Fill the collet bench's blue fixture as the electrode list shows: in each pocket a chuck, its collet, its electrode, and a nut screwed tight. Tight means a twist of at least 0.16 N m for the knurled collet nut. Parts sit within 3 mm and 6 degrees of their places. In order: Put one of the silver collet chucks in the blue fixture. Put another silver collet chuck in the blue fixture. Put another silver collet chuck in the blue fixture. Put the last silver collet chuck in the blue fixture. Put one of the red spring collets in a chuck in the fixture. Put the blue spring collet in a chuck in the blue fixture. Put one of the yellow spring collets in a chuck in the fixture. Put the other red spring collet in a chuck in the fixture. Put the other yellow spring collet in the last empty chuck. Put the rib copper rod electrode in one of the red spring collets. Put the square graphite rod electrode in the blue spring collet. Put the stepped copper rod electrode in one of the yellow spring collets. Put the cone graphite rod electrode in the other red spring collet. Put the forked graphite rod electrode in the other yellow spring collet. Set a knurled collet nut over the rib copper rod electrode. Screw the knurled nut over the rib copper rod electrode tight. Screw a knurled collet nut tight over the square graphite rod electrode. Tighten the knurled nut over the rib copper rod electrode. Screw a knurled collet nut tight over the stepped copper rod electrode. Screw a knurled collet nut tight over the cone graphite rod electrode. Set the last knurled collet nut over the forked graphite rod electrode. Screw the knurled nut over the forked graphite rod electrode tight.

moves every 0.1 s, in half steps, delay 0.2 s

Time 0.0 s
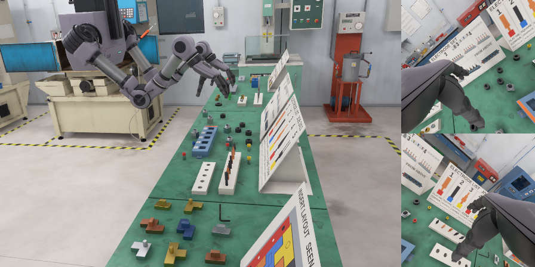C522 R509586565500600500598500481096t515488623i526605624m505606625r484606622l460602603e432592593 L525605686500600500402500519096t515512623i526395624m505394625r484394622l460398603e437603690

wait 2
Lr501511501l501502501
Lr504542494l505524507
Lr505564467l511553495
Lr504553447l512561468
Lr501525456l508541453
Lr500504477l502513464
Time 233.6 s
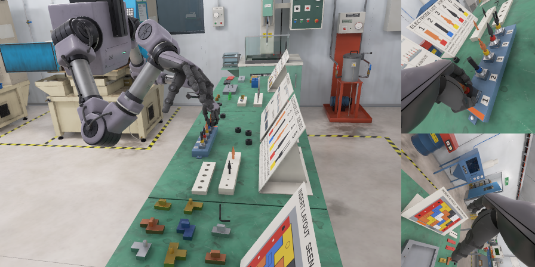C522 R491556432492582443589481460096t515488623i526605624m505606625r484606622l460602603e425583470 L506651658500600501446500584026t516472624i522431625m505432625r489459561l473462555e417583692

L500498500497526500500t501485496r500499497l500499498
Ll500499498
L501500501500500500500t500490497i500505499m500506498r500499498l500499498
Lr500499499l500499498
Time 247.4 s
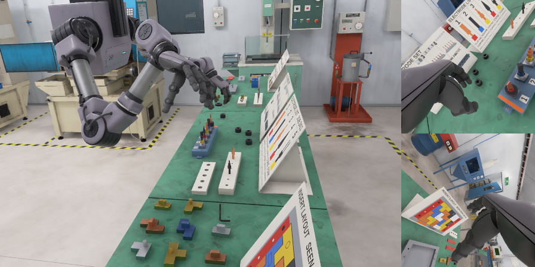C522 R491556432492582443589481460096t515488623i526605624m505606625r484606622l460602603e425583470 L525626680500600500418500557044t515483624i523424626m505424626r489460566l473462559e428557709

L517528605501494499500
L503538602501494499500
L493548598500492500500
L486560593501492501500
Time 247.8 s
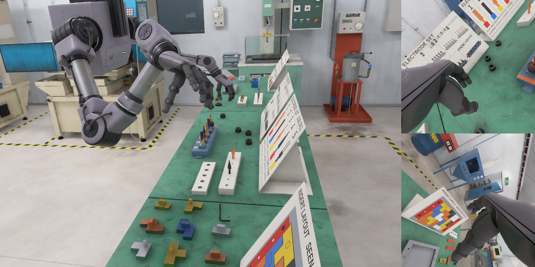C522 R491556432492582443589481460096t515488623i526605624m505606625r484606622l460602603e425583470 L529631702500600500415501552044t515483624i523424626m505424626r489460566l473462559e433559708

L486570576503494500500
L487576561503494500500
L492570537503492500500
L496560521503492500500
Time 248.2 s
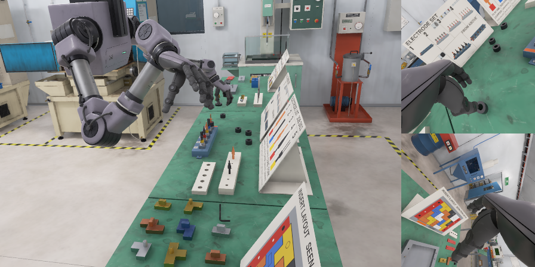C522 R491556432492582443590481460096t515488623i526605624m505606625r484606622l460602603e425583470 L526645719500600500412500548044t515483624i523424626m505424626r489460566l473462559e438567701

L499544510
L500528503500496500500
L499514501
L499506501
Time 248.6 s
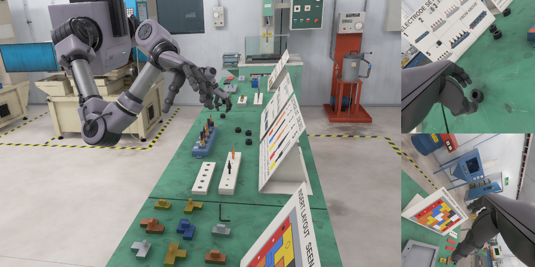C522 R491556432492582443589481460096t515488623i526605624m505606625r484606622l460602603e425583470 L526655722500600500410500544044t515483624i523424626m505424626r489460566l473462559e444573695

hold
hold
hold
hold
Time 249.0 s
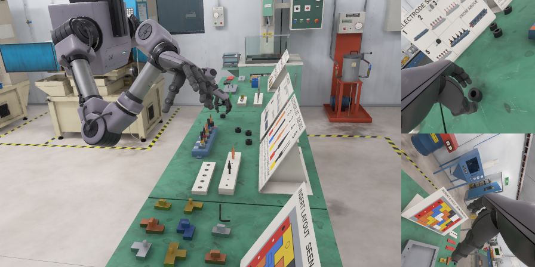C522 R491556432492582443589481460096t515488623i526605624m505606625r484606622l460602603e425583470 L526656722500600500410500544044t515483624i523424626m505424626r489460566l473462559e444573695

L500508500
L500518500t500498500i500503500m500502500
L501524499501500501500t500495500i499506500m500505500
L501524499i499506500m500505500
L501518499t500496500i499507500m500505500
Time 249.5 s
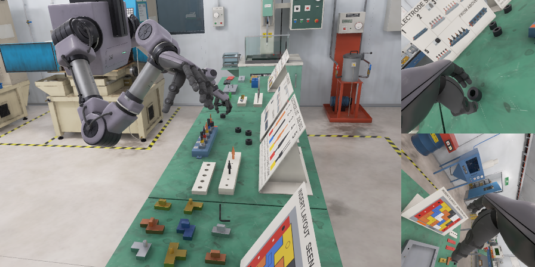C522 R491556432492582443589481460096t515488623i526605624m505606625r484606622l460602603e425583470 L526659722500600500410500544042t515482624i523425626m505425625r489460566l473462559e447574692

L501512499t500496500i499507500m500505500
L500506500i499507500m500505500
Lt500496500i500502499m500505500
Lt500501500i500500499m500506500
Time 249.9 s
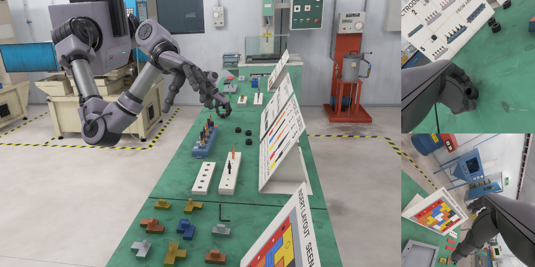C522 R491556432492582443589481460096t515488623i526605624m505606625r484606622l460602603e425583470 L526662722500600500410500544030t515477624i522433626m505431626r489460566l473462559e451575690

Lm500506500
Lt501495499i499506499m500502499
Lt501485497i499509498m500504497r500499498l500500498
Lr500500497
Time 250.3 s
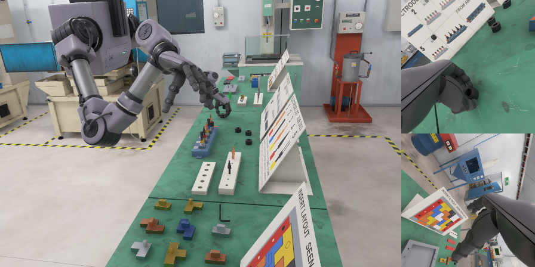C522 R491556432492582443589481460096t515488623i526605624m505606625r484606622l460602603e425583470 L526662722500600501410499544029t515479625i522434625m505436626r489460566l473462559e451575690

Lt501484496i499508498m500505497l500500497
Lt501484496m500506498r500500497
Lr500500497l500500498
L500498500t502485497i499509498l500500498
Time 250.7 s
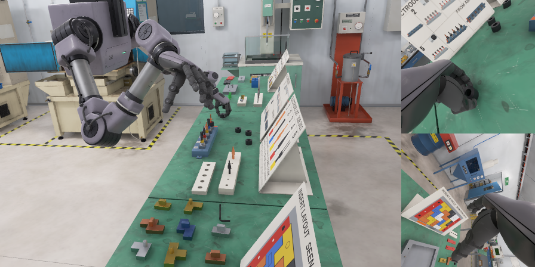C522 R491556432492582443590481460096t515488623i526605624m505606625r484606622l460602603e425583470 L526662722500600501410499544026t515476624i522436625m505435625r489460563l473462557e451575690

L500486500500498500500r500500497l500500498
L500470500500494500500
L497448494500492500500t502484496r500499497l500499498
L496430482500490500500t502483496i499510497m500507497l500499498
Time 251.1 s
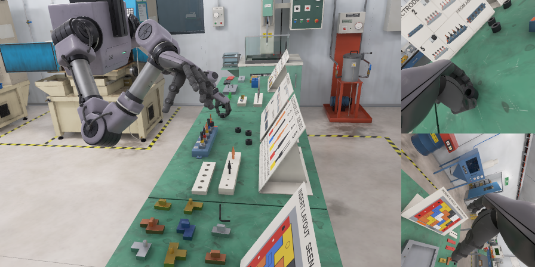C522 R491556432492582443590481460096t515488623i526605624m505606625r484606622l460602603e425583470 L526660722499600501410499543026t514476624i522436626m505435625r489460559l473462555e446574693

L489420460500490500500t502481495i499511497m500508497l500499498
L484422439499490499500t503479494i499512496m500509496r500499499l500499498
L480432421499490499500
L477442409499490499500r500499499l500499499
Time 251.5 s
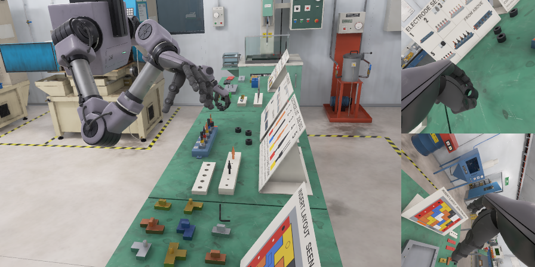C522 R491556432492582443590481460096t515488623i526605624m505606625r484606622l460602603e425583470 L524645716499600502407499536025t514476624i522436626m505435625r488459557l473461552e429563706

L475454401497490500500r500499499l500499499
L473462397497490500500
L473470394496488499500
L472474393496488499500
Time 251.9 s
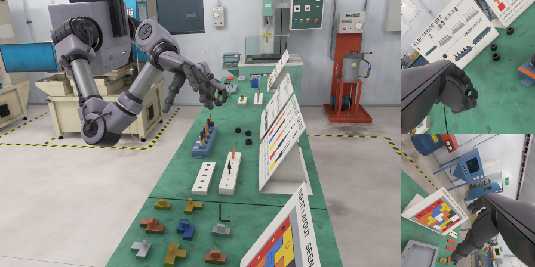C522 R491556432492582443589481460096t515488623i526605624m505606625r484606622l460602603e425583470 L519634697499600502404499529025t515475624i522436625m505435625r488458556l472460551e424547714

L472482398497488500500
L472486398499490501500
L473490397500490500500
L473492394500490500500
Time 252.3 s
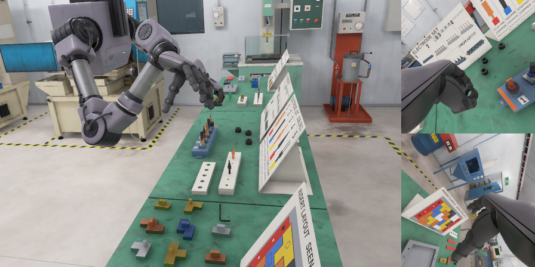C522 R491556432492582443589481460096t515488623i526605624m505606625r484606622l460602603e425583470 L513629675500600501402500521025t515475624i522436625m505435625r488457556l472460551e416559709

L475498401499490501500
L477504412499490501500
L482508428500490500500
L484512442500490500500
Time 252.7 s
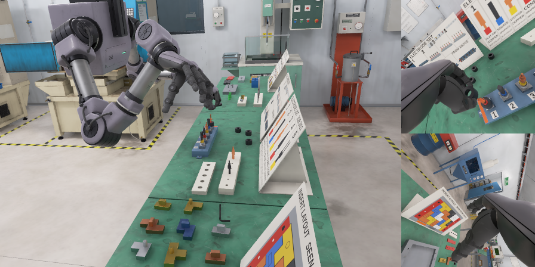C522 R491556432492582443589481460096t515488623i526605624m505606625r484606622l460602603e425583470 L507627653500600500401500513025t515475624i522436625m505435625r488457556l472460551e406592680

L490512465500492500500
L496512482
L499508493500498500500
L500504497500498500500
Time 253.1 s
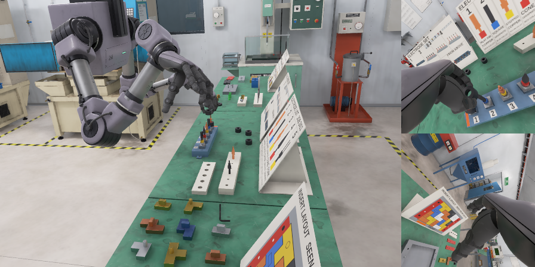C522 R491556432492582443589481460096t515488623i526605624m505606625r484606622l460602603e425583470 L504630642500600500400500506025t515475624i522436625m505435625r488457556l472460551e402602658

L500502497
hold
hold
hold
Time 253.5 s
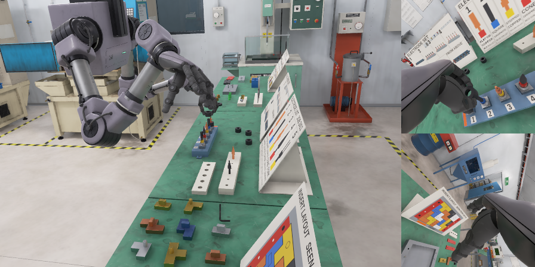C522 R491556432492582443590481460096t515488623i526605624m505606625r484606622l460602603e425583470 L504631642500600500400500505025t515475624i522436625m505435625r488457556l472460551e402602656

hold
L500504503
L499512504
L499516504
L500518500
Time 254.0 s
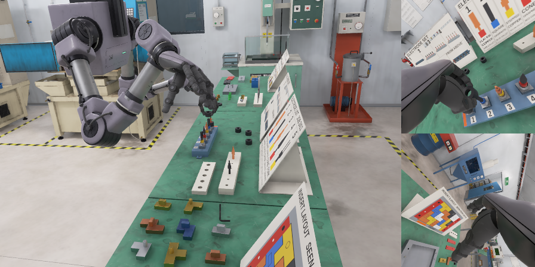C522 R491556432492582443589481460096t515488623i526605624m505606625r484606622l460602603e425583470 L504632642500600500400500505025t515475624i522436625m505435625r488457556l472460551e402602656

L500518500
L500520500
L500520500t501479494i499512496m500508497
L500518500
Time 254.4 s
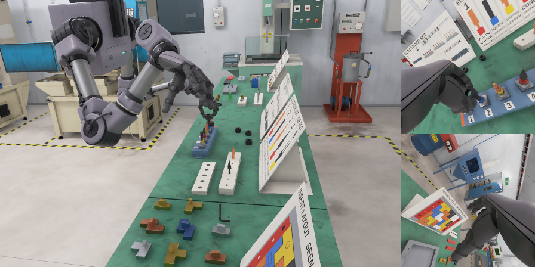C522 R491556432492582443589481460096t515488623i526605624m505606625r484606622l460602603e425583470 L504636642500600500400500505025t515475624i522436625m505435625r488457556l472460551e401602655

L500516500
L500514500
hold
L500502500
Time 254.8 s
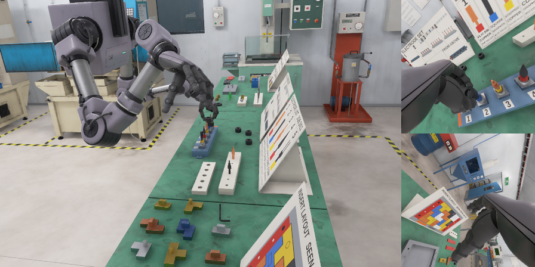C522 R491556432492582443590481460096t515488623i526605624m505606625r484606622l460602603e425583470 L504640642500600500400500505025t513475624i522437625m505435625r488457556l472460551e400602654

hold
Lt504479494
L500500500
L500508500
L500518500
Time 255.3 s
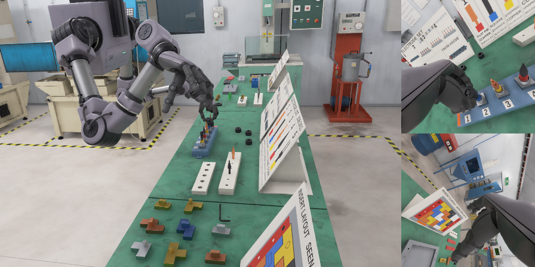C522 R491556432492582443590481460096t515488623i526605624m505606625r484606622l460602603e425583470 L504640642500600500400500505025t514475624i522436625m505435625r488457556l472460551e400602654

L500524500
L500526500
L500526500
L500524500
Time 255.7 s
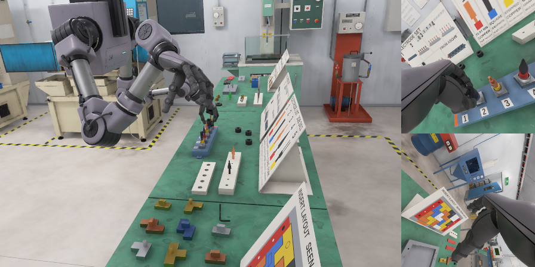C522 R491556432492582443589481460096t515488623i526605624m505606625r484606622l460602603e425583470 L504645642500600500400500505025t515475624i522436625m505435625r488457556l472460551e400602653

L500518500
L500512500
L500508500
L500504500
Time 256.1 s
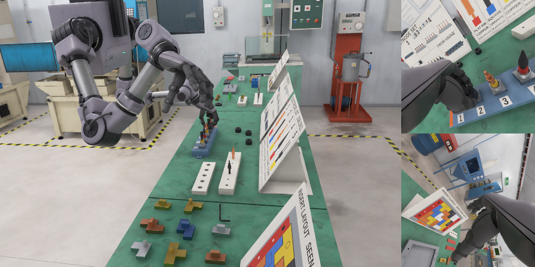C522 R491556432492582443589481460096t515488623i526605624m505606625r484606622l460602603e425583470 L504649642500600500400500505025t515475624i522436625m505435625r488457556l472460551e399603652

hold
hold
L500500500500522500500t503480495m500507498
L500502500500550500500t502481495
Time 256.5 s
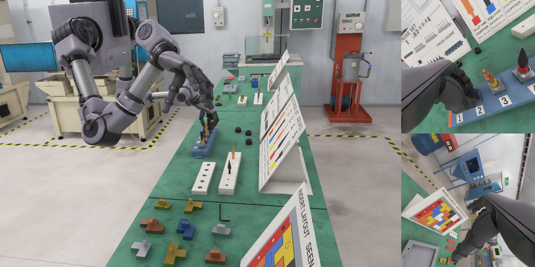C522 R491556432492582443589481460096t515488623i526605624m505606625r484606622l460602603e425583470 L504650642500600500400500505025t515475624i522436625m505435625r488457556l472460551e399603652

L499502501500576500500t502482495i499511496
L497502500500596500500m500506498
L496502501499604501500
L496502501499608501500t501483496
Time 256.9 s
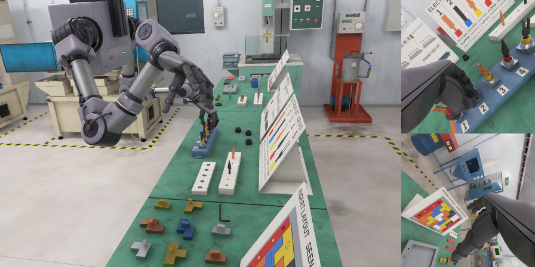C522 R491556432492582443590481460096t515488623i526605624m505606625r484606622l460602603e425583470 L504650642500600501416500554025t515476624i522437625m505435625r488457556l472460551e404597669

L497502503499608501500
L497502503499600501500t501487497i499508498m500504499
L499500504499564501500t500496499i500503499m500501499
L500500503499514501500t501500500i500499500m500499500
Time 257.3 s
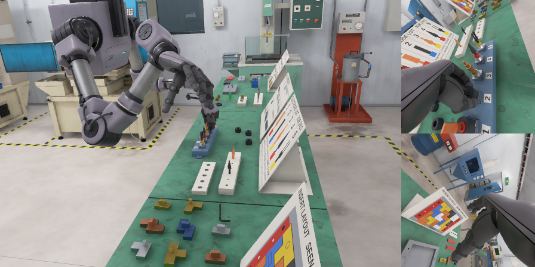C522 R491556432492582443589481460096t515488623i526605624m505606625r484606622l460602603e425583470 L503650642501600501477499597025t515475624i522436625m505435625r488457556l472460551e421593679

L499502504500458503500t500501500
L500502506501416501500t500501500i500499500
L499502504500398500500t500501500m500499500
L499500501499396499500t500503500i500498500m500498500
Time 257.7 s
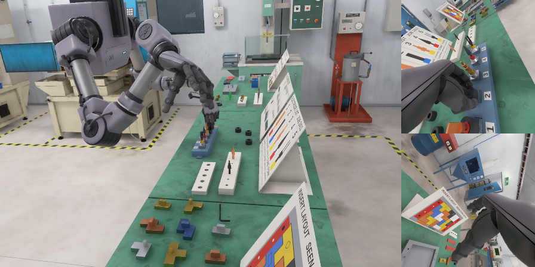C522 R492556432492582443590481460096t515488623i526605624m505606625r484606622l460602603e425583470 L503650643499600501456499590029t516477624i522434625m505432626r488457556l472460551e416592680

L500500500501394499500t500504500i500497500m500497499
L499500499501398499500t500498500i500500499m500501499r500502510l501503509
L500500497501414499500t500494500i500501500m500501499
L500498500501440499500t500494500i500501500m500501500r500502509
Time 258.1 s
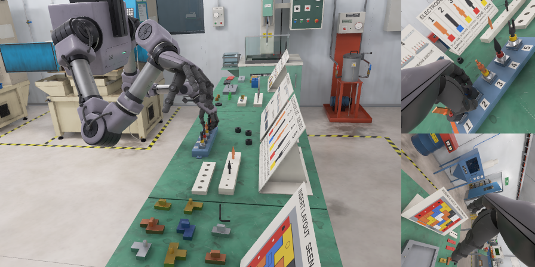C522 R491556432492582443590481460096t515488623i526605624m505606625r484606622l460602603e425583470 L503650643499600500406499534035t515479624i523430625m505429625r488458557l472461552e401599664

L501498501501486499500t499495500i500499500m500499500
L499500501501534499500t499500500i500501500m500501500
L501500504501572499500t500495499i500504499m500503499r500500499l500499499
L503500503500596500500t501490498i499506499m500505499r500500497l500500498
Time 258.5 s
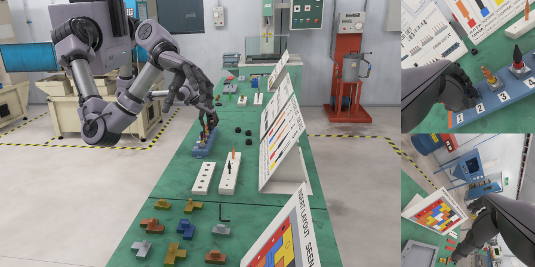C522 R491556432492582443590481460096t515488623i526605624m505606625r484606622l460602603e425583470 L503650643500600500402500522029t515474624i523430625m505430625r489460566l473463559e399600659

L500500503500606500500t501485496i499509498m500507498l500500497
L499500501500608500500t501485496i499510498m500506498r500500497
L501500501499608501500r500500497l500500498
L501498501497600503500t501490497i499508498m500505498r500500498
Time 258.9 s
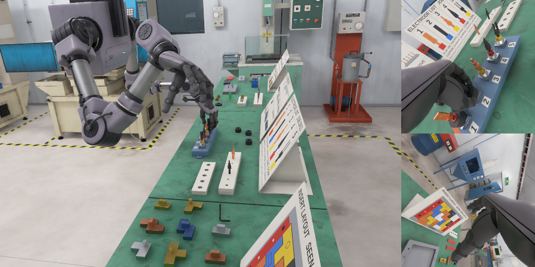C522 R491556432492582443589481460096t515488623i526605624m505606625r484606622l460602603e425583470 L503650643501600502443499582025t515472624i522431625m505432625r489460563l473463557e412593679

L500498500499564501500t500496499i500502499m500501499r500500501l500499500
L500498500499516501500t500501500i500499500m500499500l500500501
L497500500499460501500
L499500501500418500500t500501500i500499500m500499500
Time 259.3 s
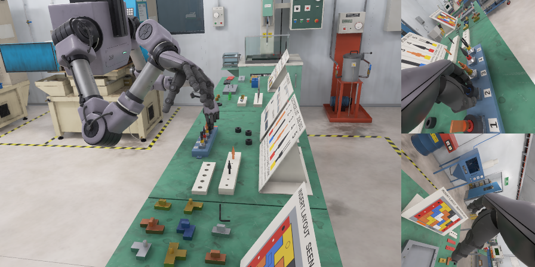C522 R492556432492582443589481460096t515488623i526605624m505606625r484606622l460602603e425583470 L503650643500600500484500599027t515473624i523430625m505432624r489460562l473462556e423593679

L496500499500398500500i500499500m500499500
L497500497500396500500t500503500i500497500m500497500
L500500497500394497500t500502500
L500500497500396497500t500499501i500502500r500500503l500500503
